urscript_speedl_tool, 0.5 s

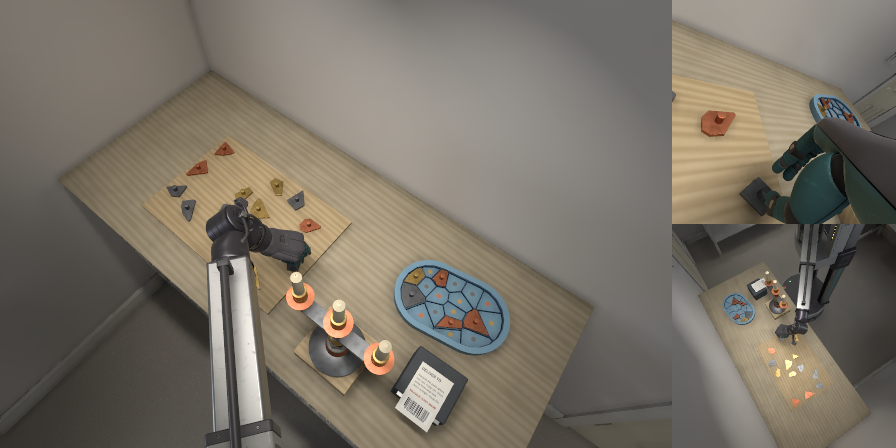R -106 904 418, 0 100 1, 99 0 11, 20, tips 15 30 122, 23 64 123, 7 65 123, -9 31 79, -18 32 70. Base. Camera 971, 1 87 49, 100 -1 0

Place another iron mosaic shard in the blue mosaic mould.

speedl(in_tool([-0.001, 0.000, 0.017, 0.00, 0.00, 0.00]), a=5)
rq_move(200)
set_thumb([0.000, 0.000, 0.000])
set_index([0.000, 0.000, 0.000])
set_middle([0.000, 0.000, 0.000])
set_ring([0.000, 0.000, 0.000])
set_little([0.000, 0.000, 0.000])
set_base([0.000, 0.000, 0.000])
